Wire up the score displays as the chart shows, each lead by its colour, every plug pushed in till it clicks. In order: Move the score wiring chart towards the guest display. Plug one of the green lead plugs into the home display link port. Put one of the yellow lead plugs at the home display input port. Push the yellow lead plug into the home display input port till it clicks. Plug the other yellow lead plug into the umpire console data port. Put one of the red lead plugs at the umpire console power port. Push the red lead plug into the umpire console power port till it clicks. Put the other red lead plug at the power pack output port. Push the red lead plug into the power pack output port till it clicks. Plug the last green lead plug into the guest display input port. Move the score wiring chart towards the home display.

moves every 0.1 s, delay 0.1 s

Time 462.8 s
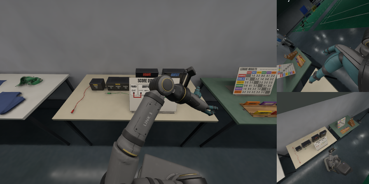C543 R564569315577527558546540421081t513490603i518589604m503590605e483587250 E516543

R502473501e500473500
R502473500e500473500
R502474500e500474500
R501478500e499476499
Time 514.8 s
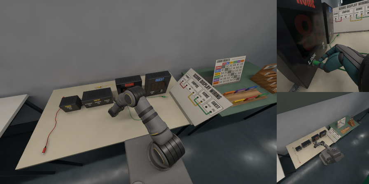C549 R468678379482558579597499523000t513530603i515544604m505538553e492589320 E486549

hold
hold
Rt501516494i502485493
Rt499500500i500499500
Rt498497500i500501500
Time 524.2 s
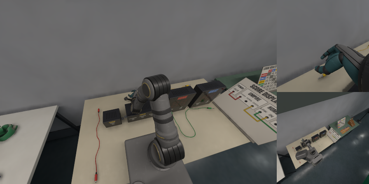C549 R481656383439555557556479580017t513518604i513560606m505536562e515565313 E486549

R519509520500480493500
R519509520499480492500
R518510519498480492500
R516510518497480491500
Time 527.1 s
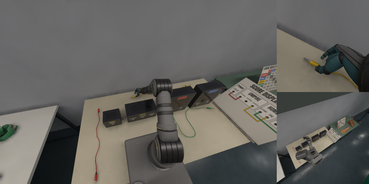C549 R489684398455588488473500596017t513518604i513560606m505536562e525584329 E486549

R495512499
R496509499
R497507500
hold
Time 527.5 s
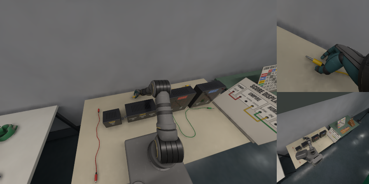C549 R487688398455588488474500596017t513518604i513560606m505536562e524587330 E486549

hold
hold
Rt500502501i500497500
Rt500505501i500494500
Rt500505500
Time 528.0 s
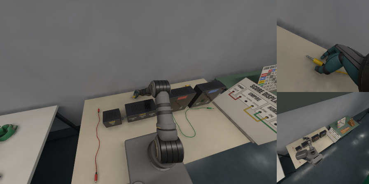C549 R487688398455588488474500596015t513519605i513558606m505536562e524587330 E486549

Rt500506500i500494500
R500501500t499506500i500494500
Rt499505500i500494500
Rt499506500i500494500
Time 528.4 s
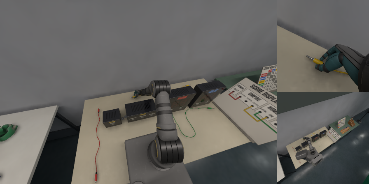C549 R487688398455588488474500596007t514524605i513551606m505536562e524587330 E486549

Rt499507499i501494500
Rt499504499i501497499
Rt499507497i501493497
Rt500511496i502489495m500500497
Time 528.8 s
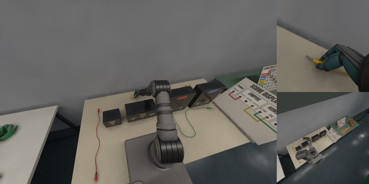C549 R487688398455588488474500596004t514526605i513549606m505536562e524587330 E486549

Rt500513496i502488496
Ri502489496
R496500503m500500497
R491500505
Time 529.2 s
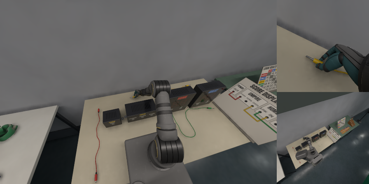C549 R487688398455588488474500596003t514526605i514548606m505536559e524587330 E486549

R485499508
R481499510m500500497
R478499512t500511497i501491497
R478499512t500507498i500494498
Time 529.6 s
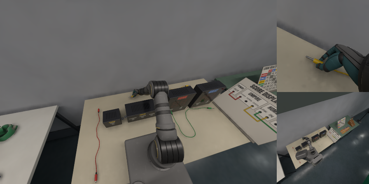C549 R481688401455588487473500596003t513526605i514548606m505537555e521589331 E486549

R479499512t500506498i500495498m500501499
R480500511m500501500
R484500509m500500501
R488499506t501506499
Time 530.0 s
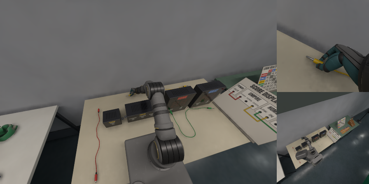C549 R474688404455588487473500596004t513526604i513549605m505537555e517592331 E486549

R494499503
hold
hold
hold
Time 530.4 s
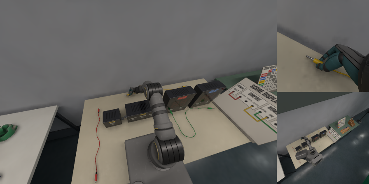C549 R473688405455588488474500596004t514526605i513548605m505537556e516593331 E486549

R501500500499500502500t501505499i501496499
R501500501499500504500t500502500i500499500
R502501501497500510500t500499500i500501500
R502501501496500515500t500498500i500501500
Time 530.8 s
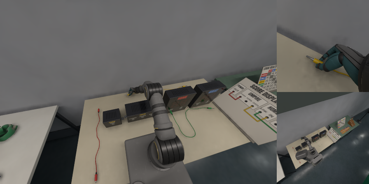C549 R473688405451586487473500596005t514526605i513550606m505537556e517594332 E486549

R503502501495500519500t500498500i500502500
R503502501494500521500t500497500i500502500
R504503501494500522500t500495500i500507500m500500501
R504504500494500522500t499495499i499508499m500500502
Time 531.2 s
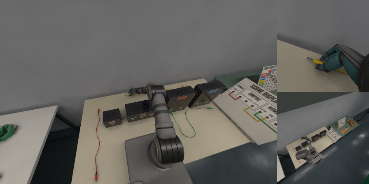C549 R473688405434573481473500596010t514522605i513552606m505537556e522601334 E486549

R503503500495500519500t499497499
R502503500496500515500i499505500m500500502
Rm500500502
Rt499500500
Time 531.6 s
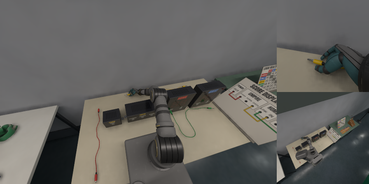C549 R473688405422558478473500596016t513519604i513559605m505537558e526609336 E486549

Rm500500502
Rt500503500i500498500m500500503
Rt500507499i501493499m500500501
Rt500511498i501489498m500500498
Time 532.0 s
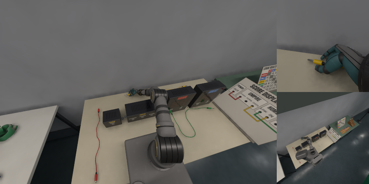C549 R473688405421557478473500596013t513522604i513557605m505537561e526609336 E486549

Rt501515496i502485496
Rt501514496i502487496m500500497
Rt500510497i501491497m500500497
Rt499504499i500496499
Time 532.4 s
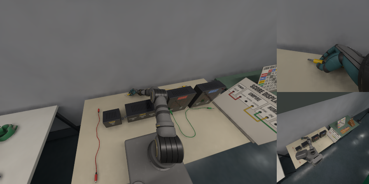C549 R473689405421557478473500596002t514529603i514550604m505537557e526609336 E486549

R500496500t499502500i500498500m500500497
R500489500i500497499
R500481500t500504499i501495499m500500498
R501475500t501505499m500501498
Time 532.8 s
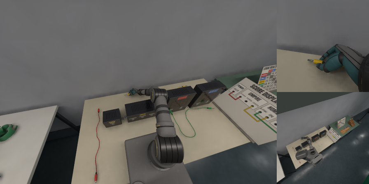C549 R473686405421557478473500596004t513527604i513551604m506537554e526607335 E486549

R501474500
R501478500t501506499
R500485500
Ri500494498
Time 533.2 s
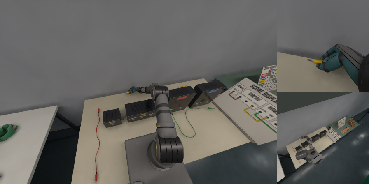C549 R473679405421558478473500596003t513528604i514551605m506538553e526600334 E486549

hold
hold
hold
R499489498501503501500
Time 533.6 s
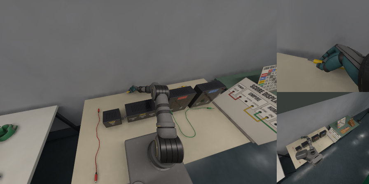C549 R473678405421557478473500596003t513528604i513550605m506538553e526600334 E486549

R497476496502507502500
R494460493504511503500
R493449490505514503500
R492441488506516503500
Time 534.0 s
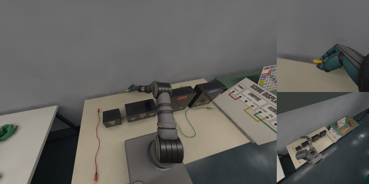C549 R472668404418556488483496599003t513528604i513550605m506538553e528589331 E486549

R493436487507517503500
R493433486507516503500
R493432486508516503500t501508498i501492498
R494431486508515503500t501510497i501491497
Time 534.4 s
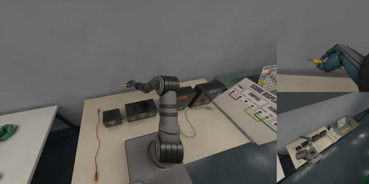C549 R469647400416553509503488599003t513528604i513550605m506538553e528570320 E486549

R493430485509515503500t502512496i502489496
R494429485509514502500t501513495i502487495
R494429484510513502500t502515495i503486495
R494429484510512502500t502515494i503485494
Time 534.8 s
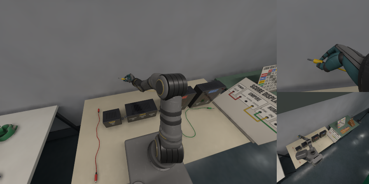C549 R467624396418549528519478596002t513529604i513550605m506538553e524557304 E486549

R494430483510512503500
R493430483510511503500
R493430482509511503500t501509497i500490496
R492430482509510504500t501505499i500494498
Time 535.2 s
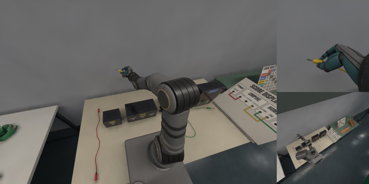C549 R465601391421543544532468589002t514529604i514550605m506538553e523550287 E486549

R492430482509509504500
R492431483509508505500i500494498
R492432485508507505500
R492434487508507505500
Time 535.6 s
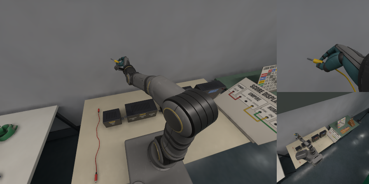C549 R463578386424534555542461582003t514528604i513550605m506538553e524548274 E486549

R492437488507506505500
R492441489506505505500
R493445490505504505500i501495499
R494451491505503505500t501508497i501494498
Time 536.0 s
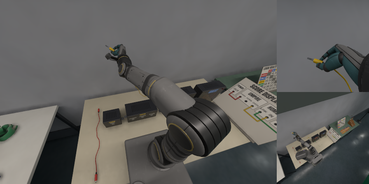C549 R460557382426526562549458577003t514528604i513550605m506538553e525548268 E486549

R495455493504503505500
R496459494504503504500t501506498i501494498
R495461494503502504500
R496463494503502504500
